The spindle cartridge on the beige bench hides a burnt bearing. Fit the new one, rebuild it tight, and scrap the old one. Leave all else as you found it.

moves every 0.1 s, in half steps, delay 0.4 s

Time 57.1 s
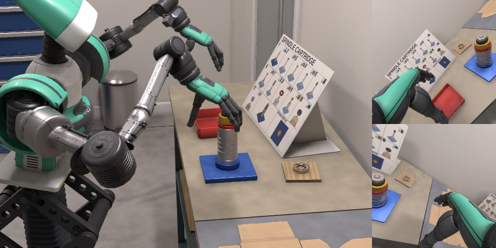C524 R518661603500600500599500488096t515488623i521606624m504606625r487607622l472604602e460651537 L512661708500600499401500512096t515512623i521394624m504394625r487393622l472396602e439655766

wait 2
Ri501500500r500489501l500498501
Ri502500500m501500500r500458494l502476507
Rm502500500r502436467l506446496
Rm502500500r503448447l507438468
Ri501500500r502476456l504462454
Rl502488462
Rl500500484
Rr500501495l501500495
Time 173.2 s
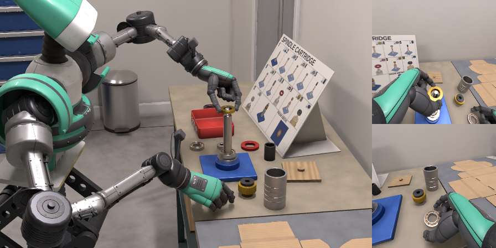C524 R520716604528576558590500457042t515507624i515585626m506543574r490540566l479539560e426679523 L529672648513576437402500481021t515478624i515429625m506455563r490457556l478459551e464639753

Rt500501500 L499504502
L499504502
hold
hold
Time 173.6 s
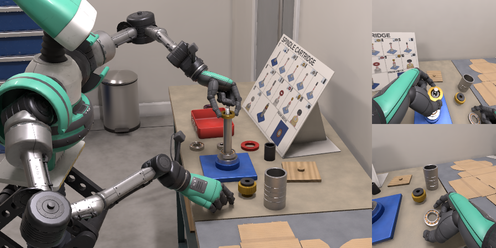C524 R520716604528576558590500457042t515507624i515585626m506543574r490540566l479539560e426679523 L529675648513576437402500481021t515478624i515429625m506455563r490457556l478459551e465639753

hold
L500516500
L500536500
L500554500
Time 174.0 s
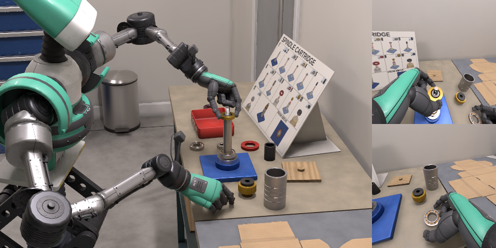C524 R520716604528576558590500457042t515508624i515585626m506543574r490540566l479539560e426679523 L529676648513576437402500481021t515478624i515429625m506455563r490457556l478459551e465640753

L500566500
L500570500
L500568500
L500558500e507516495
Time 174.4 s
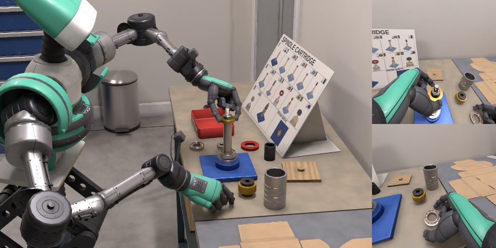C524 R520716604528576558590500457042t515508624i515585626m506543574r490540566l479539560e426679523 L529679648513576437402500481021t515478624i515429625m506455563r490457556l478459551e465641753

L500548500
L500534500
L499524502
L499514502
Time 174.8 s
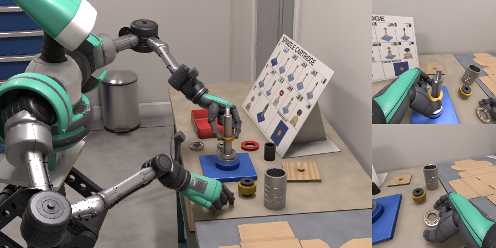C524 R520716604528576558590500457042t515508624i515585626m506543574r490540566l479539560e426679523 L529694648513576436402500481021t515478624i515429625m506455563r490457556l478459551e466647753

hold
L500504500502500501500
hold
hold
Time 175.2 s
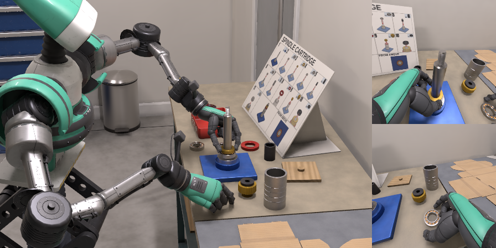C524 R520716604528576558590500457042t515508624i515585626m506543574r490540566l479539560e426679523 L529702648513576436402500481021t515478624i515429625m506455563r490457556l478459551e467650752

Rt500502500i500498500 L500502500t502471491i505530490
Rt500508500i500492500 L500500500t500490498i501511498
Rt500511500i500489500 Lt500501500i499500500
Rt499511500i500488500 Lt500501500i498499500
Rt499510500i500488500 Lt500501500i500498500
